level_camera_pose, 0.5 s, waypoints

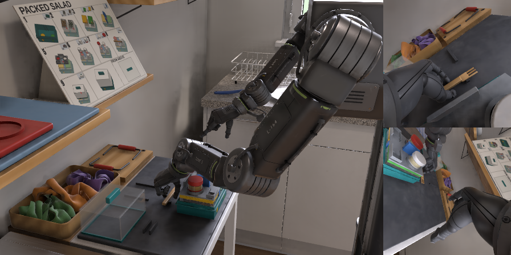R 81 539 1292, -33 92 21, -88 -21 -43, 61, tips 13 -11 103, 13 89 104, 5 37 62, -9 34 56, -18 33 50. L -62 656 1102, 13 98 15, 94 -7 -33, 12, tips 13 -22 104, 13 -56 105, 5 -36 63, -8 -34 56, -18 -33 50. Base. Camera 684, 0 37 93, 100 -1 0
R520635573467592521412479457061t500500500i500500500m500500500r500500500l500500500 L485664525513598515594493467012t500500500i500500500m500500500r500500500l500500500 B500500500

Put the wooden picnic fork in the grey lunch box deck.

R520635573467592521412479457050t500509501i500494502m500499500r500500499l501500500 L485664525513598515594493467003t500494500i501507500r500501499
